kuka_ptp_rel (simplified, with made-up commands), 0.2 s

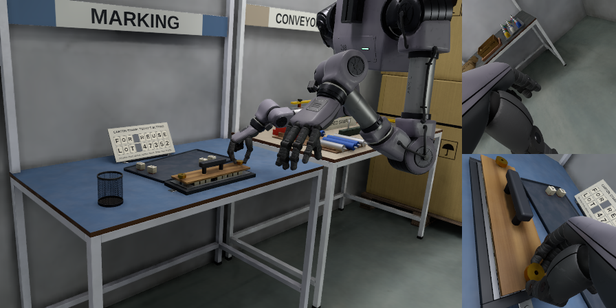R joints -32 17 118 -1 -51 27, 307 -357 57, 0 0 -100, 98 -22 0, 20, tips 15 30 124, 22 66 125, 5 63 125, -12 43 56, -28 40 51. L joints -4 7 139 -10 -101 23, 380 330 260, 1 0 -100, -91 -42 -1, 96, tips 15 12 123, 26 -105 124, 5 -106 125, -16 -106 122, -40 -102 103. Torso joints 509. Base. Camera 773 1148 501, -26 -93 -26, -96 26 5

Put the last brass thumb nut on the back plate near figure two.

R: PTP_REL {A1 4.38, A2 -9.67, A3 -3.39, A4 -18.37, A5 -8.99, A6 20.92}
R: GRIP(5.1)
L: PTP_REL {A1 0.09, A2 -0.19, A3 -0.06, A4 -0.13, A5 0.01, A6 -0.14}
